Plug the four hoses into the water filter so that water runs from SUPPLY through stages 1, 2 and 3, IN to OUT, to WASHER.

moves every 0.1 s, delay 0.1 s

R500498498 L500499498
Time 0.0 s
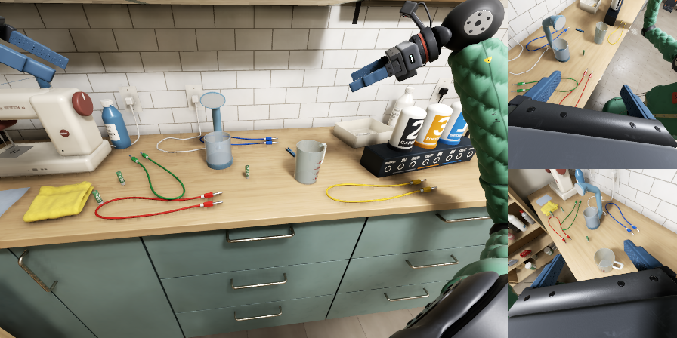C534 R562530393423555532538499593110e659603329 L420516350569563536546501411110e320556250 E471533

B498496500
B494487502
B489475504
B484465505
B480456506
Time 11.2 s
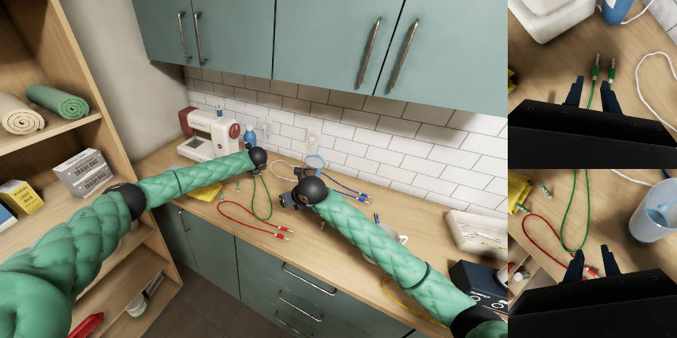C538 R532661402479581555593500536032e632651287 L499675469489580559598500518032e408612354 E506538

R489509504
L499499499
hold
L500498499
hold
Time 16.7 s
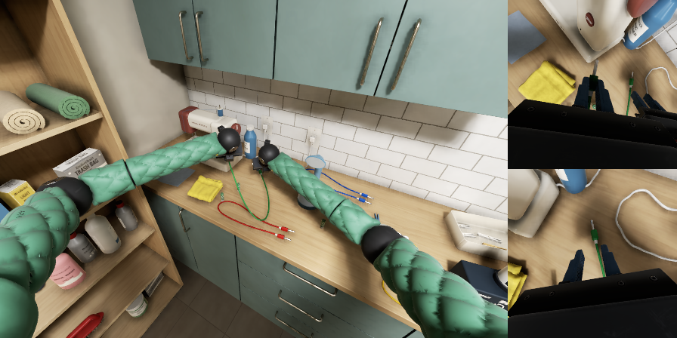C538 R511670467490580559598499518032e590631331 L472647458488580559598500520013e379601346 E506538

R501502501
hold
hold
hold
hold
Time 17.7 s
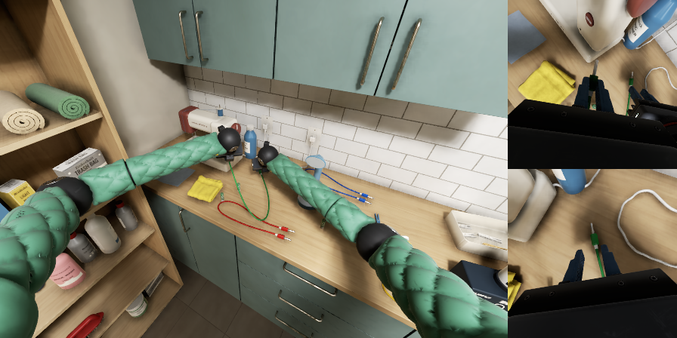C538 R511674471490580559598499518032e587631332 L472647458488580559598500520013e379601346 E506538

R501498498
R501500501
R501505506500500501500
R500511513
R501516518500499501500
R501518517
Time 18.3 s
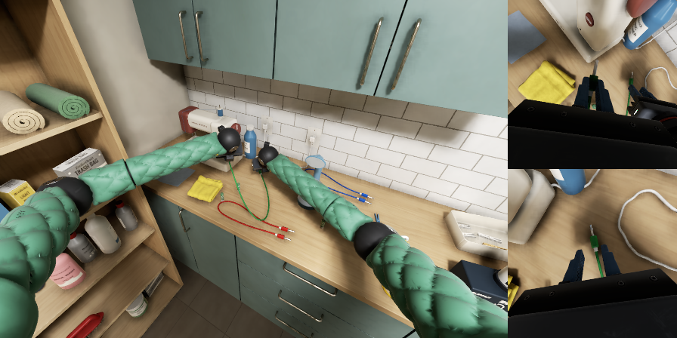C538 R511676473489580559598500518032e585630333 L472647458488580559598500520013e379601346 E506538

R501519512
R500515505
R501510501
R501505499
R501501499
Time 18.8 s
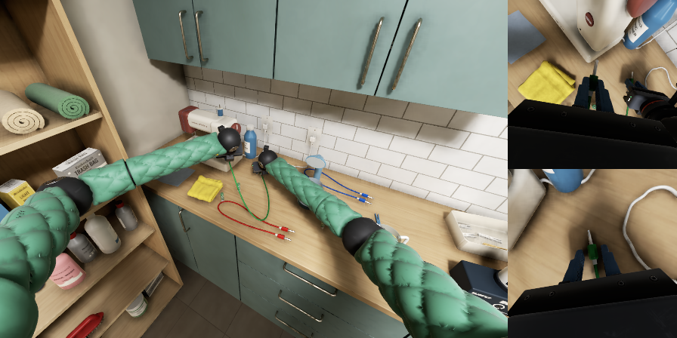C538 R511686480488580559598501519032e578629335 L472647457488580559598500520013e379601346 E506538

hold
hold
hold
R501500499500500500468
hold
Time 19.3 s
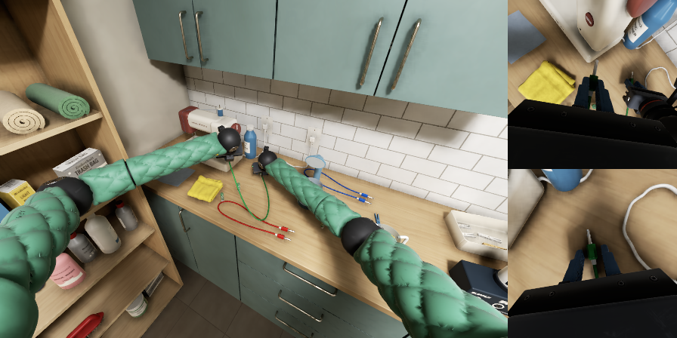C538 R511687481489580559598500519032e577629335 L472647458488580559598500520013e379601347 E506538

hold
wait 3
R499495495 L500495497500501500500
R497488491 L499491496
R495475485 L497484494500502500500
R494465478500499500500 L496478491500503500500
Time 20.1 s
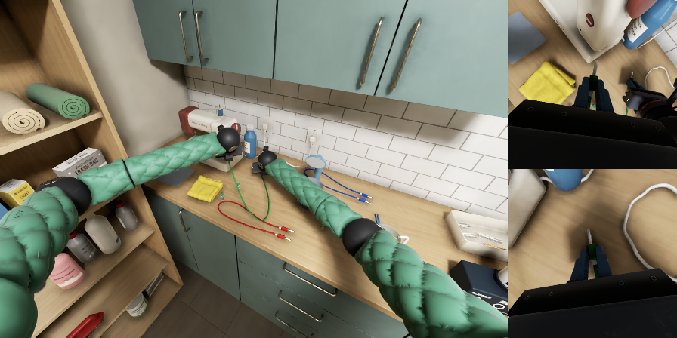C538 R510685479489580559598500518015e579629335 L472645457489580559598500519013e378600346 E506538

R493458472 L494473489500504500500
R494456469499499501500 L493471488499504500500
R496454466499499501500 L492469488499504500500
R498455464499498500500 L494469487500504500500
R500455462500498500500 L496472485500504500500
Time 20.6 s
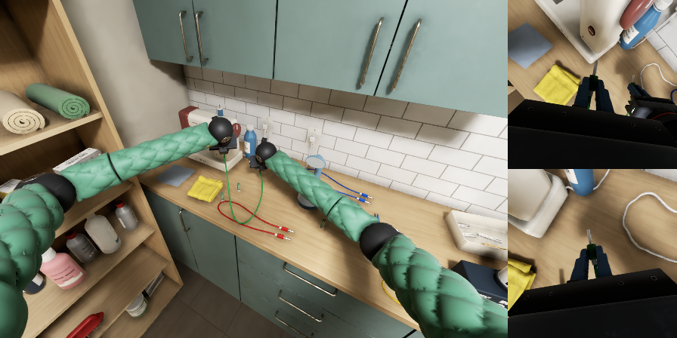C538 R507667467488580559598501520015e591630332 L468634453492580559599500513013e371595344 E506538

R502455461500498500500e516499495 L499473481500504500500e493489498
R504456460 L502474478500504500500e492489498
R506458460499499500500 L504475476500504500500
R509461458500498500500 L505477475499504500500
R512462456500498500500 L504476475500504501500
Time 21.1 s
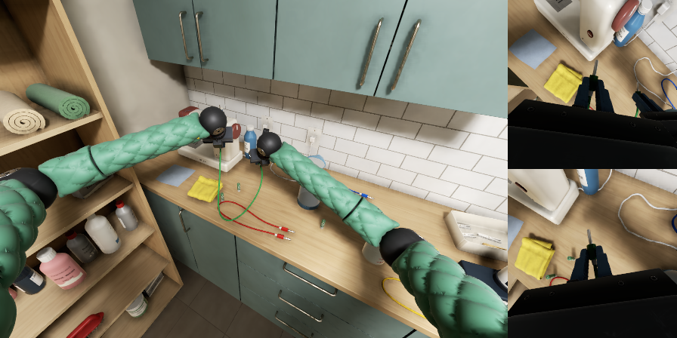C538 R508644446486580559597500522015e603631328 L467620443497580560600500505013e364589341 E506538

R515465455 L506477474500505501500
R516467455499499500500 L508478474500504500500
R518467454499498500500 L510480474499504500500
R518468454499498500500 L513484474499504500500
R519471453 L518487475500503500500
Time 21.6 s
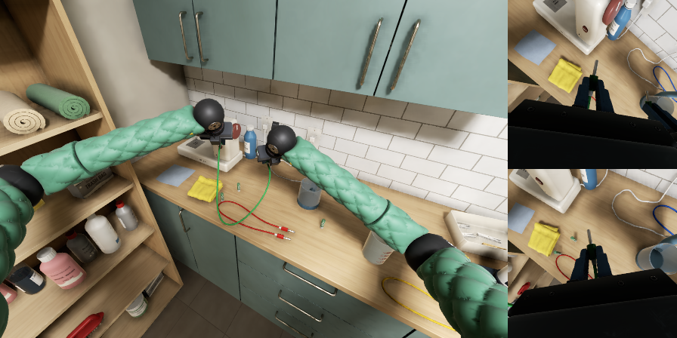C538 R515626424485580559597500525015e618629322 L470609431501580560600500498013e359585339 E506538

R519475452500499500500 L520490475500503500500
R521477450500499500500 L523491474500503500500
R521480449 L523492474500503500500
R519484453499499500500 L522492474500503500500e510499508
R516486459 L521492474500503500500
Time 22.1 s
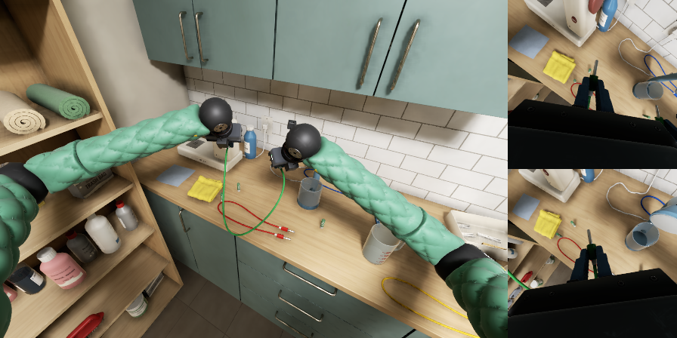C538 R524613399483579559596500527015e631628314 L480604418505580560600500492013e362585342 E506538

R512489470499499500500 L519492477500503500500
R508493481 L517494481499503500500
R504497491 L512495486
R501498496 L508496490500501500500
hold
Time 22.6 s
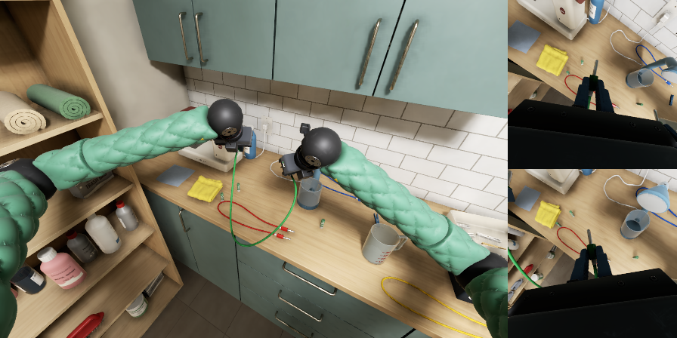C538 R529609386483580558596501528015e638627309 L488601408508580559599500487013e365585345 E506538

hold
hold
hold
L501498498
L501498497
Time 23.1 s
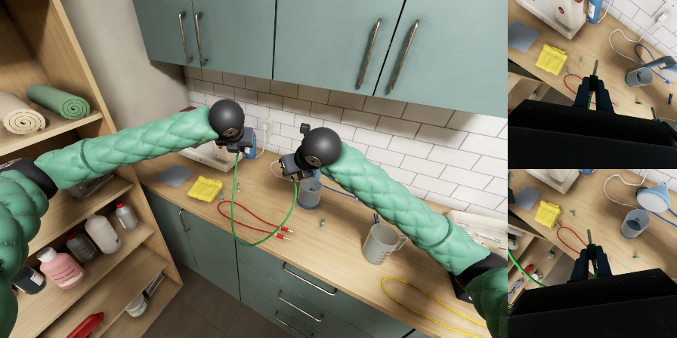C538 R529609386483580558596501528015e638627309 L489601407508580559599500487013e366585345 E506538

R500499498
hold
hold
hold
B500500499
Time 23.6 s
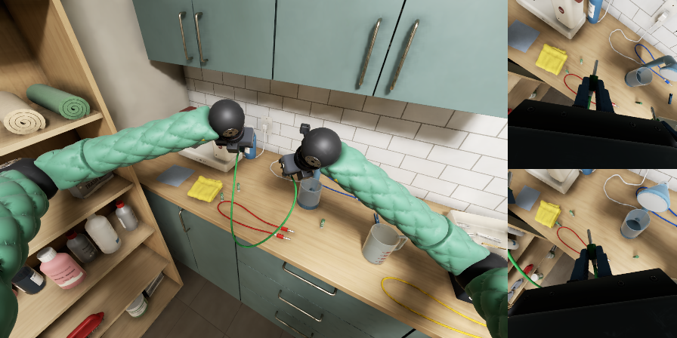C538 R529609386483580558596501528015e638627309 L489601407508580559599500487013e366585345 E506538

B498499493
B496497482
B493496470
B491494458
B489493448
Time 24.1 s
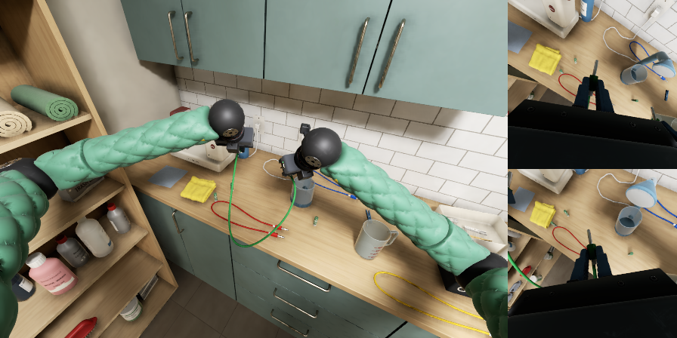C538 R530609385483580557596500528015e639627308 L490601406508580559599499487013e367584344 E506538

B486491439
B484490431
B483490424
B482490421
B481489418
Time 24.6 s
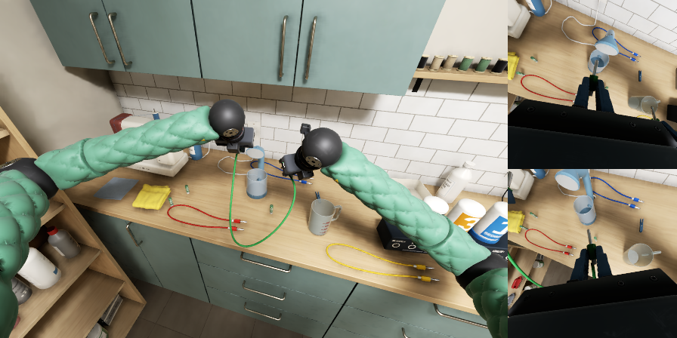C538 R529609385483580558596501528015e641627304 L489601406508580559599500487013e370584347 E506538

B481489417
B483490421
B483490425
B484490430
B486491438
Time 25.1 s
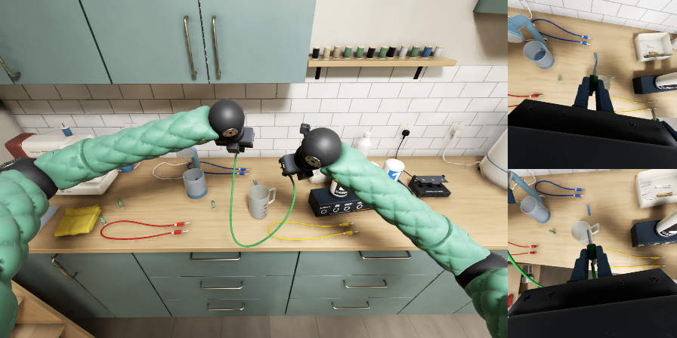C538 R529609386482580558596501528015e637627309 L489601406508580559599500487013e365585345 E506538

B489493447
B491494457
L497499500 B493495468
B495497480
hold
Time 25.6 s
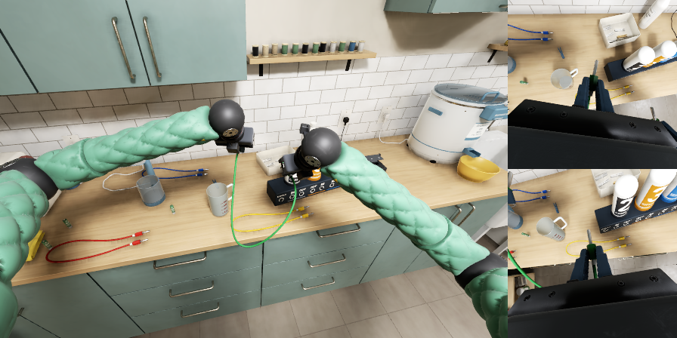C538 R529609386482580558596501528015e638627308 L489601407508580559599500487013e366585346 E506538

hold
hold
hold
R501498498
hold
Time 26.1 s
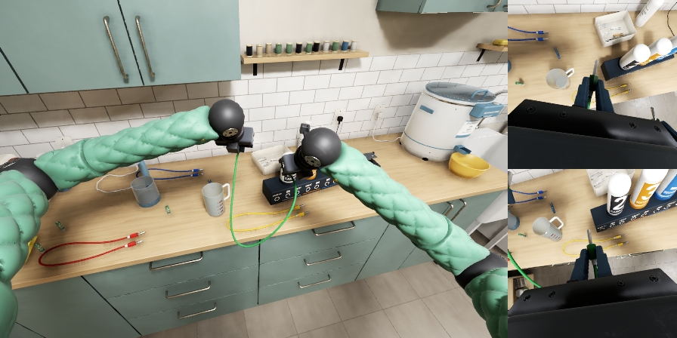C538 R529609386483580557596501528015e638627309 L489601407508580559599500487013e366585345 E506538

hold
hold
hold
hold
hold
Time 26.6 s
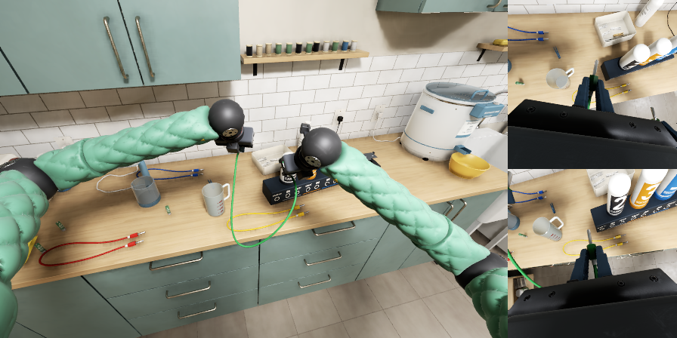C538 R529609386483580558596501528015e638627309 L489601407508580559599500487013e365585345 E506538

R514507504 L516501504500501500500
R529517510500499500500 L533503511500502500500
R541525515 L548505516
R545526517 L553505517501502500500
R545528517500499500500 L554506518501503500500
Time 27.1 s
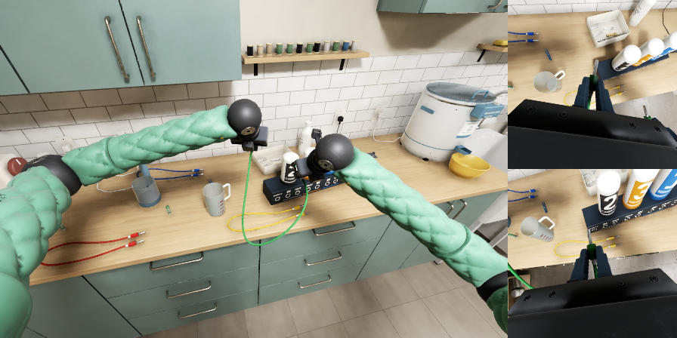C538 R541617391482580557596501529015e646628302 L503603412509580559599500485013e376586351 E506538

R543526516501498500500 L551506518500503500500e546504520
R542526517 L549506519500503500500e549503519
R542526518500499500500 L549505520501503500500e549503517
R541526519500499500500 L549506522501503500500e550503515
R541526520500499499500 L547505524e550502513
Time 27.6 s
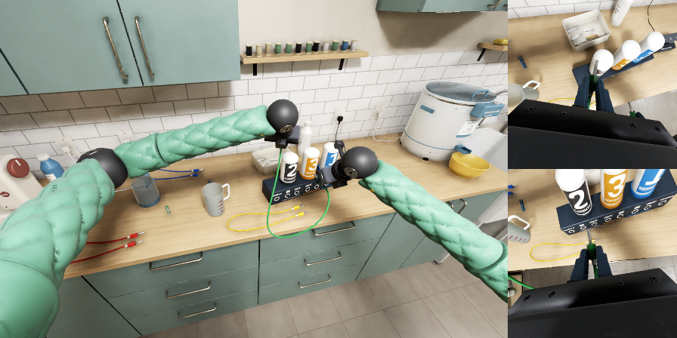C538 R563632401481580557595501531015e658626286 L529607423512580559598501480013e400588361 E506538

R542527522500499499500 L547505527500502499500e552500512
R541526522500499500500 L546505527500503499500
R539525523501498500500 L544505528
R539523523 L543504529501502500500
R540523524500499500500 L543503530501502500500
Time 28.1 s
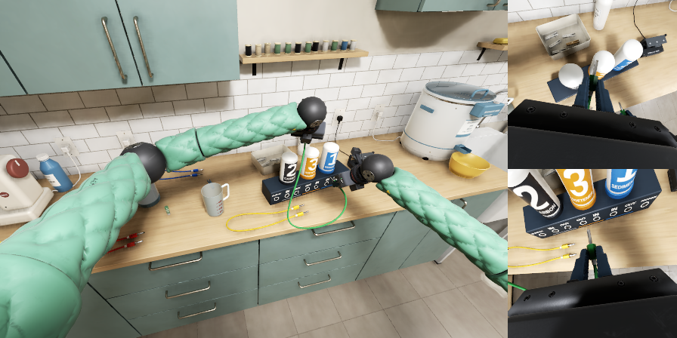C538 R585647413479580556594501534015e663624277 L554611437514580558597500476013e424587367 E506538

R542523523500499499500 L544502531501503499500
R542522522 L543500531
R542521521501499500500 L542499531501502499500
R543521520500498500500 L542501532501503500500
R543521520 L540505532
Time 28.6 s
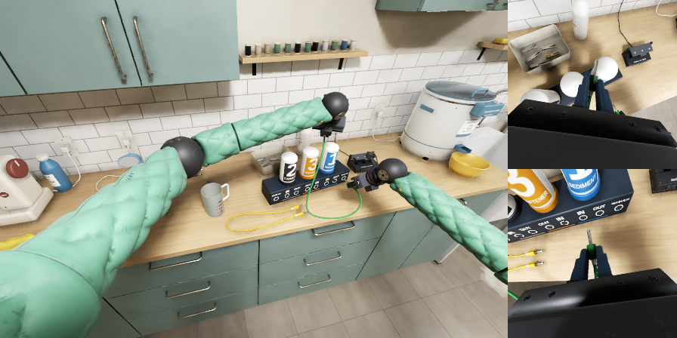C538 R607659425478580556593501536015e665623275 L577613453517580557596500472013e450583368 E506538

R537523523 L534514528500502499500
R527523524501499499500 L523524521
R514522523 L511526514501501499500
R504519521 L503521507
R498514517 L498511502
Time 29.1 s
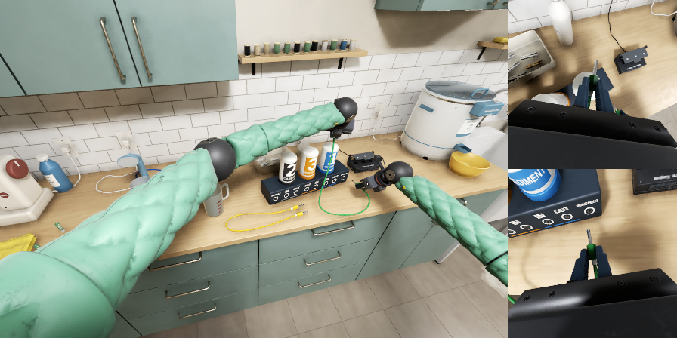C538 R621672437477580555593500538015e660624280 L591623465518580557595500469013e472582364 E506538

R496510512 L498502499500500500500
R497504506
hold
hold
hold
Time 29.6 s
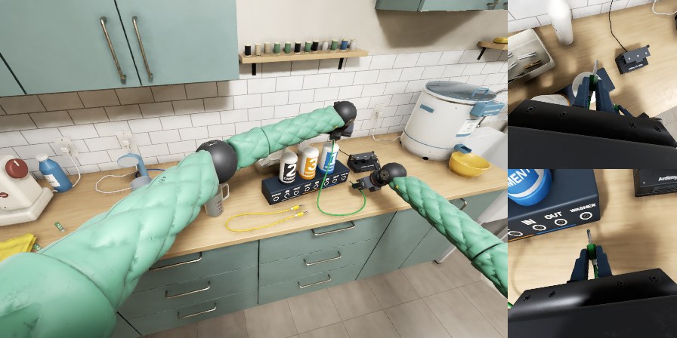C538 R621677442478580556593500538015e657626285 L591626466518580557595500469013e474583364 E506538

hold
hold
R498498499
R497498499
R497498499
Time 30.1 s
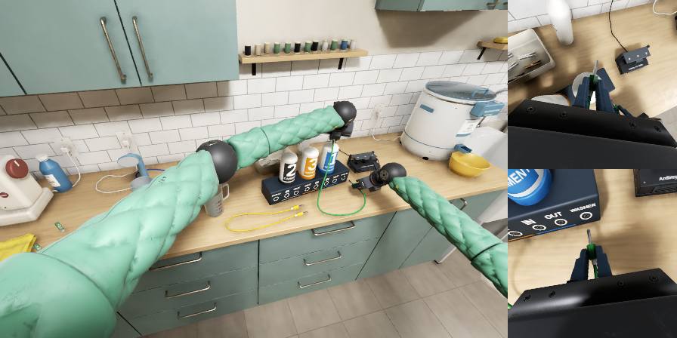C538 R621677442478580556593500538015e656626285 L591626466518580557595500469013e474583364 E506538

hold
L499498498
hold
hold
hold
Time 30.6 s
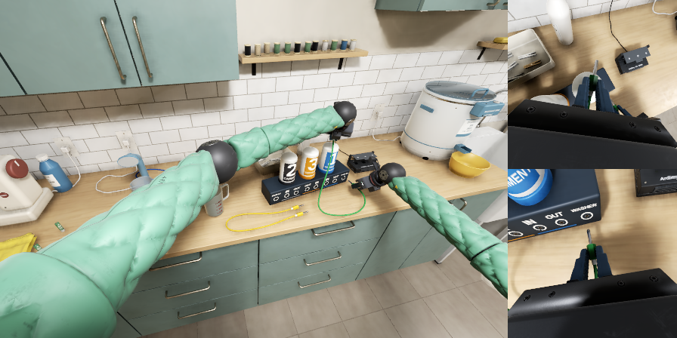C538 R621677442478580556593500538015e656626286 L591626466518580557595500469013e474583364 E506538

R497500503 L499501498
R496503508 L499505497
R494505513 L499510497500501500500
R493504516 L498513498
R492501516 L498514498
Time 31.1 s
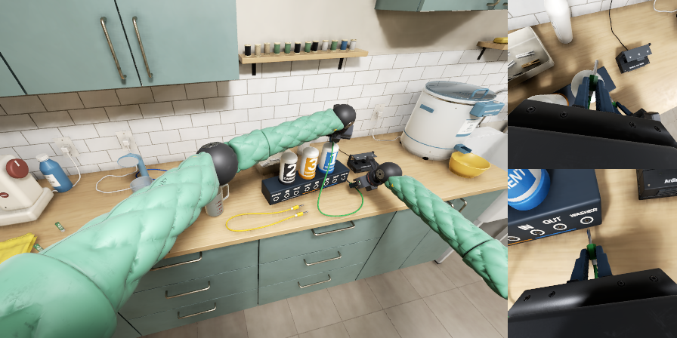C538 R619679446477580555593500538015e653627289 L591629466519580557595500469013e474585363 E506538

R494498514 L499513498
R494498510 L499514498
R496499508500501501500 L499517498
hold
hold
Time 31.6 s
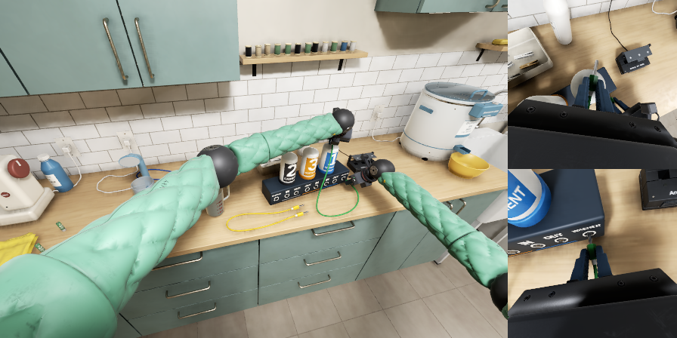C538 R618680453478580556593500537015e649628297 L592631467520578559595500469013e475587364 E506538

hold
R497498503501500500500
R495498506502500500500
R493497510
R490497513502499501500
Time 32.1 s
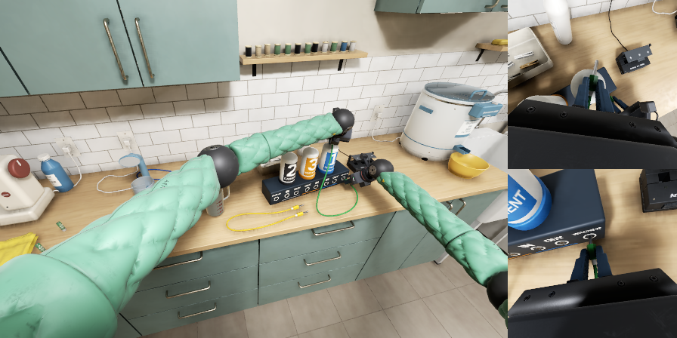C538 R617680455478579556593500537015e648628298 L592631467519578559595500469013e475587365 E506538

R489497515
R488497517503500501500
R488496518
R489496515504499502500
R490496512
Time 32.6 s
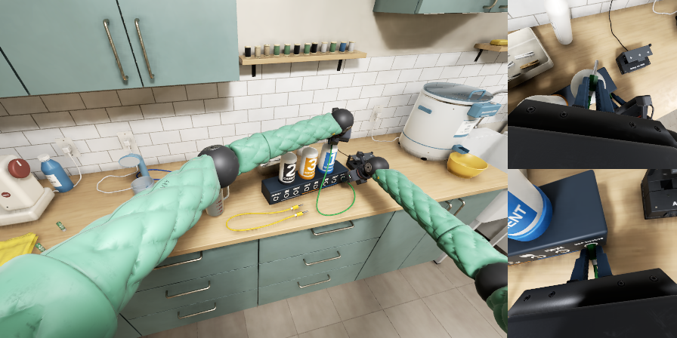C538 R615680460478580556593500537015e644628304 L591631468519578559595500469013e475587365 E506538

hold
hold
R495496505502500501500 L500510498498500500500
R498497501501500501500 L500502498500500500500
R499497500500500501500 L500498498
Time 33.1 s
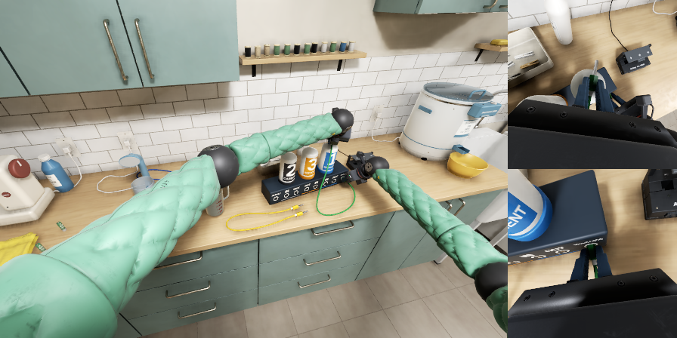C538 R615680459478580556593500537015e644627303 L591631468519578559595500469013e475587365 E506538

R498497500500500500517 L499495498
L498494498500500500500
hold
hold
R499494496 L498494494
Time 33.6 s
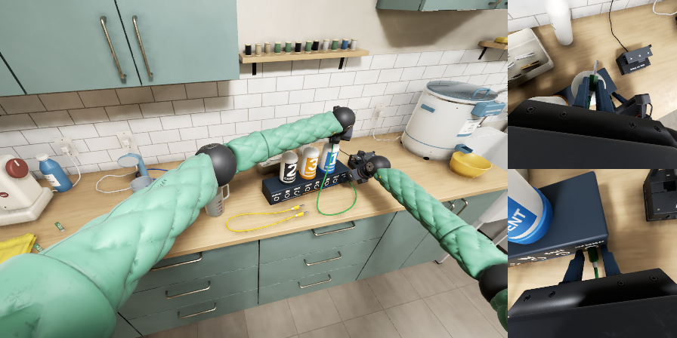C538 R615679457477580556593501537032e645627299 L592630465519578559595500469013e473586363 E506538

R501483490 L495485488500499500500
R502469484500499500500 L491477480500497500500
R499456481500497500500 L485479466499495500500
R495449483500495500500 L481489454499494500500
R490446487500493500500 L479500450499493500500
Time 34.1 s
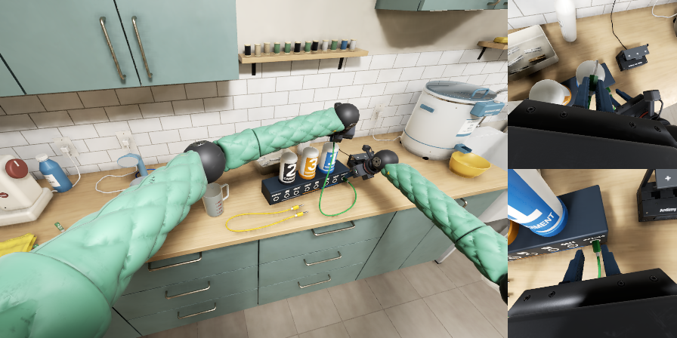C538 R615666451476580555592500539032e651624295 L587622455516578560597500474013e465585365 E506538

R486446491500492500500 L479507450499492500500
R484447494499492500500 L480517451498490500500
R482448496499491500500 L482525455498488501500
R479448497499490500500 L485536463498486501500
R475449498500489500500 L489544470498485500500e509522492
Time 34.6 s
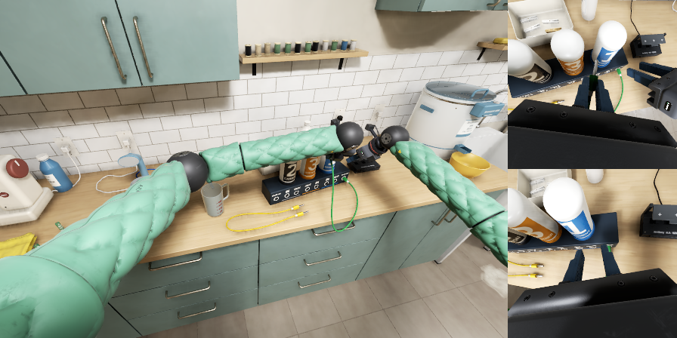C538 R608639448469580551585500552032e657614297 L578630431506579561600500491013e452593365 E506538

R468454500500488499500 L491550477498484500500e514516493
R461461502499487499500 L493549480498484500500e518508495
R452471506499484499500 L496550477498483500500e523509494
R448483508499483500500 L497546477498483500500e526507494
R445486509500482500500 L497545482498484500500e526508493
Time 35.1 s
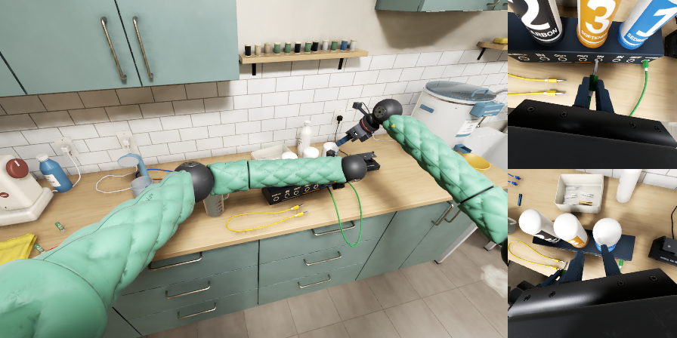C538 R589620450458581541570500571032e652607308 L575656420489581558598500520013e456600363 E506538

R448486508500483499500 L496540491499487499500e522513491
R453494506500485499500 L493533500499491499500e517516491
R460506505500487499500 L492525507500495500500
R473518503500492500500 L493517511500498500500
R487522502500497500500 L495512510
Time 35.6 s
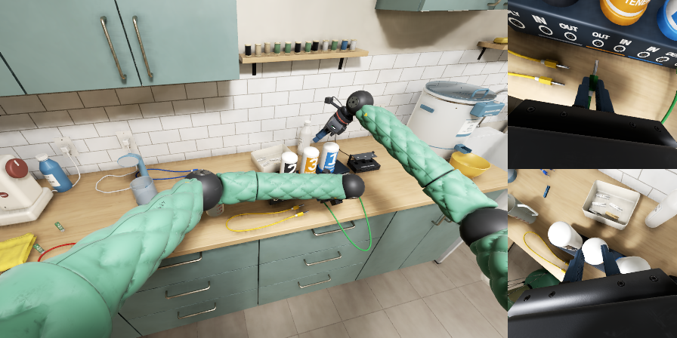C538 R566619454450582528548500588032e638605322 L573674419479582554593500537013e462605359 E506538

R496516500 L497505506
L499501501500500500500
R499499498
hold
hold
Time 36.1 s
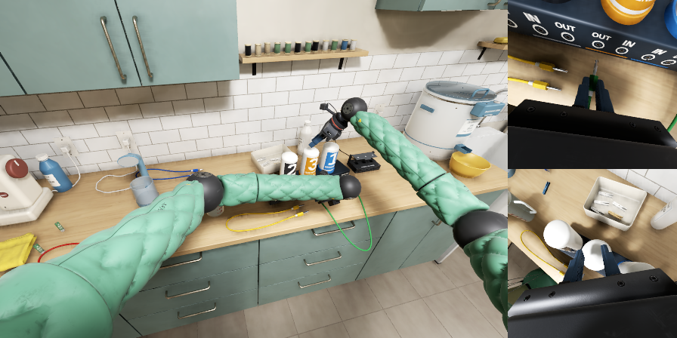C538 R564625454449582527547500588032e635607322 L572677421479582553593500537013e463607359 E506538

hold
R499498499 L498498500
L497498500
hold
hold
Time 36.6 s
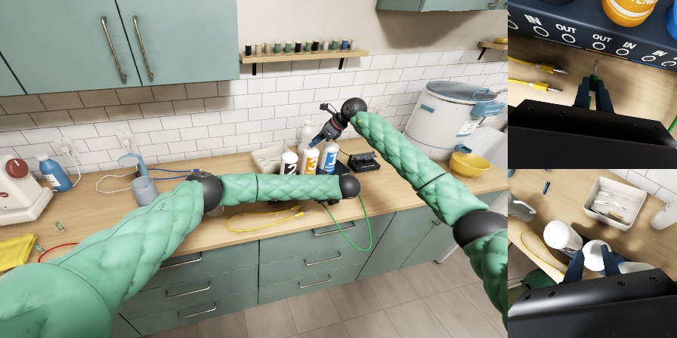C538 R564625454449582527548500588032e635607323 L571677421479582553593500537013e463606359 E506538

hold
R498502499 L497501503
R498506499500499500500 L495504508499500499500
R497512499e487508505 L493505513
R497514499e487510504 L492504515
R497515499 L492503516
